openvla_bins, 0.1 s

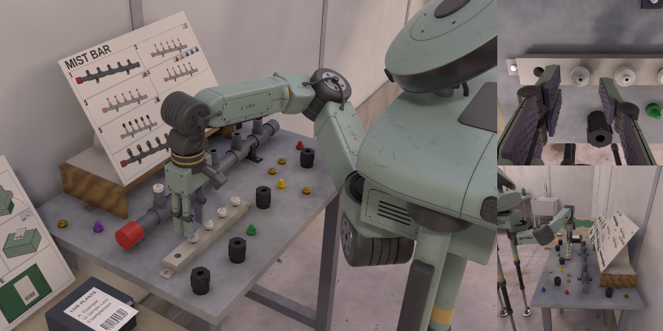R -116 113 1182, -1 85 53, 55 -44 71, 38. Base. Camera 798, 0 -85 -53

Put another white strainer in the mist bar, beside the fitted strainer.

128 131 130 128 128 128 80 128 128 128
